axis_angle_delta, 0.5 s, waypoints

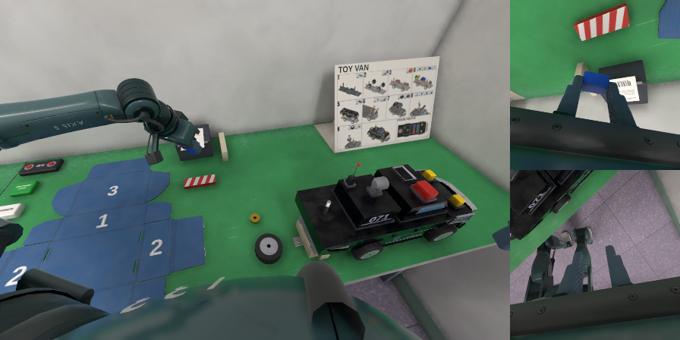R 301 -264 276, 1 0 -100, 3 -100 0, 31. L 491 315 147, 47 -4 -88, 10 99 1, 35. Base. Head 16 46. Camera 107 22 513, 67 19 -72, 27 -96 0

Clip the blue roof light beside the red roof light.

right position: 0.0 0.0 0.0; rotation: 0.54 0.83 -0.12 0.1
left position: 4.3 -17.9 3.3; rotation: 0.00 0.00 -1.00 19.9; gripper: 0.0
head: -0.1 0.0
